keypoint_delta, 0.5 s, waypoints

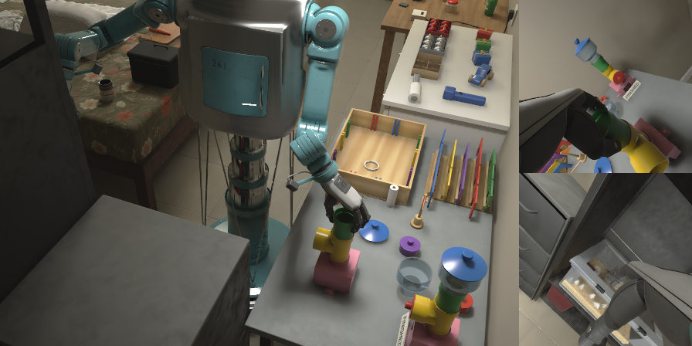R -536 840 1183, 0 100 0, -31 0 -95, 96, tips 15 -12 123, 21 106 124, 4 106 125. L 224 907 887, 8 100 4, -87 5 50, 44, tips 14 -17 124, 23 -75 125, 4 -76 125. Base. Camera 1112, 1 64 76, 100 -2 0

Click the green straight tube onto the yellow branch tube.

R500500501 L500497501491500505508499496t500507500i500492500m500492500 B500500500
